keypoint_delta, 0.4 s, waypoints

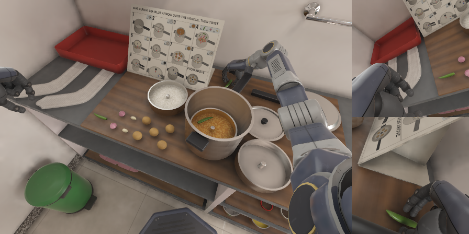R 261 575 618, -2 100 1, -71 -2 70, 24, tips 15 27 125, 23 67 126, 6 66 125, -10 40 66, -21 39 60. L -401 349 295, 0 100 0, -12 0 -99, 15, tips 15 -26 124, 15 -68 125, 7 -43 74, -10 -41 66, -22 -39 60. Base. Head -9 54. Camera 604, 0 82 58, 100 0 0

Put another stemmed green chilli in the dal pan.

R500500499491500510508500493t500506500i500493500m500495500r500500499l500500500 L500500500t500500500i500500500m500500500r500500499l500500500 B500500500 E501500
